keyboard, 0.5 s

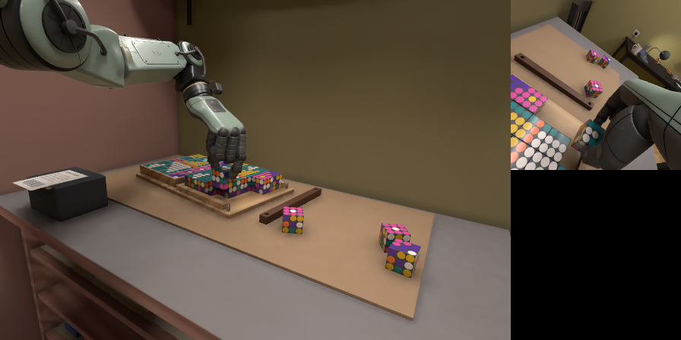R -62 198 665, -1 100 0, 75 0 -66, 21, tips 20 28 149, 20 82 150, 8 54 76, -13 52 67. Base. Camera 296, 1 28 96, 100 -4 0

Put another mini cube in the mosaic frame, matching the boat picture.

> d1 f19 w3 x15
